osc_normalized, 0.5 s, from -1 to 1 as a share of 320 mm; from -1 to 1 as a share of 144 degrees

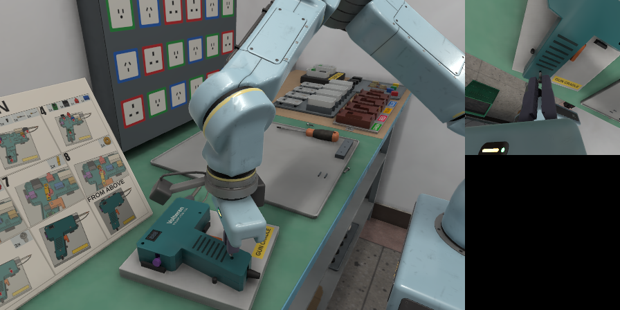R 400 362 85, 0 0 -100, 76 -65 0, 7. Base. Camera 200 674 414, 48 -75 -46, -84 -55 1

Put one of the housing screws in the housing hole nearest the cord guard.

[-0.004, -0.001, -0.011, 0.000, 0.000, 0.000, 0.87, 0.000, 0.000, 0.000]
